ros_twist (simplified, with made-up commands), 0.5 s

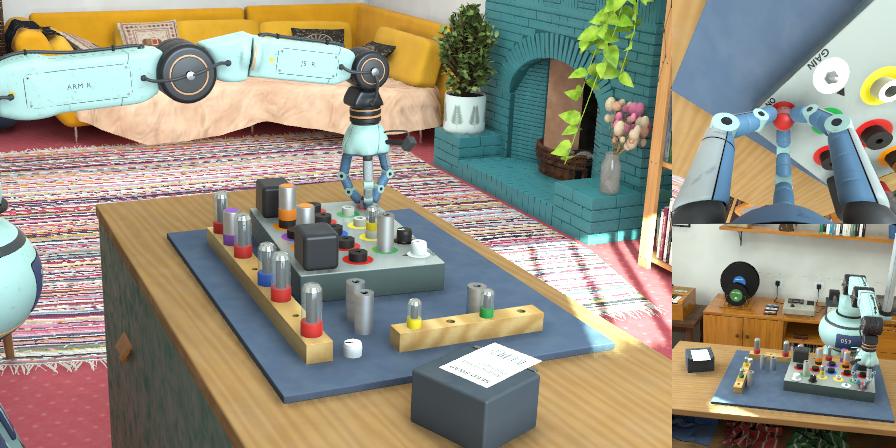R 720 10 82, 4 -1 -100, -98 -20 -4, 19, tips 0 -18 146, 14 8 146, -16 8 146. Base. Camera -61 -1744 646, 36 88 -31, 93 -37 1

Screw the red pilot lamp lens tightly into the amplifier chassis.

twist: {linear: {x: 0.000, y: -0.001, z: 0.001}, angular: {x: 0.00, y: 0.00, z: 0.00}}
gripper: {position: 0.034}
thumb: {thumb_x: 0.000, thumb_y: -0.026, thumb_z: 0.005}
index: {index_x: 0.036, index_y: 0.015, index_z: 0.010}
middle: {middle_x: -0.024, middle_y: 0.014, middle_z: 0.006}
cmd_vel: {linear: {x: 0.000, y: 0.000}, angular: {z: 0.000}}
